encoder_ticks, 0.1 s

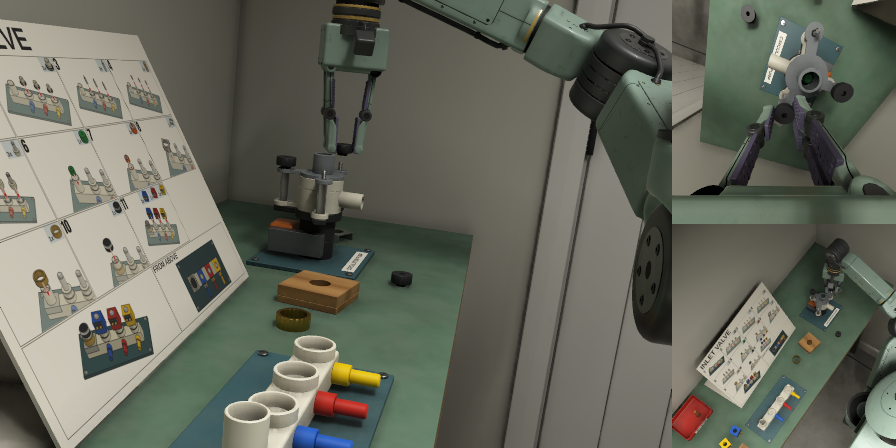R joints 87 112 -74 77 -71 110 -115, 608 -383 160, -1 0 -100, 93 36 -1, 24. Torso joints 561. Base. Camera 410 593 261, 19 -96 -21, -97 -22 10
3039,3321,1209,2924,1236,3301,743,24,561,0,0,2048

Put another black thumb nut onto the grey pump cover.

3040,3318,1208,2927,1234,3297,742,20,561,0,0,2048
